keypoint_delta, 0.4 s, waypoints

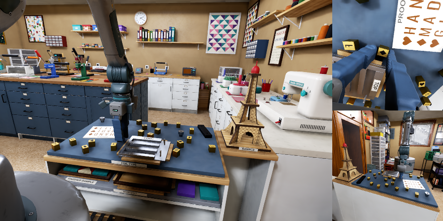R -162 305 628, 0 100 1, 15 -1 99, 27. Base. Camera 340, 1 30 96, 100 -3 0

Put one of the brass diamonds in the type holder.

R499501498502500504500500495 B500500500
